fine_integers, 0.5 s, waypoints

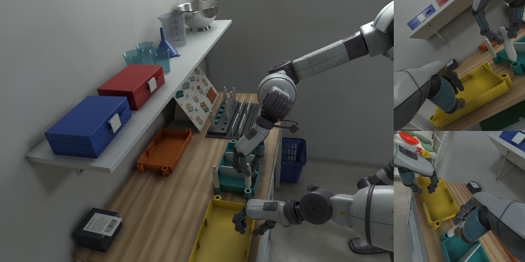R 740 152 154, 2 -2 -100, 94 34 2, 9, tips 22 42 153, 34 68 154, 8 75 155. L 774 357 89, 32 -11 -94, -89 32 -34, 20, tips 21 -38 153, 34 -78 155, 9 -79 155. Base. Camera 870 963 883, 4 -83 -55, -99 3 -12
74049,15164,15389,17848,25472,-27,886,2162,4241,15252,3447,6826,15418,848,7507,15450,77399,35698,8873,-16782,23781,-4106,1967,2148,-3825,15291,3373,-7810,15468,904,-7855,15459,0,0,0

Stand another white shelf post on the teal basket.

74239,15004,14400,17952,25645,261,0,2297,6495,14453,3193,5880,15022,770,6253,14922,77443,35711,8934,-16816,23717,-4163,1997,2112,-3819,15321,3382,-7845,15415,903,-7849,15463,24,-8,-2
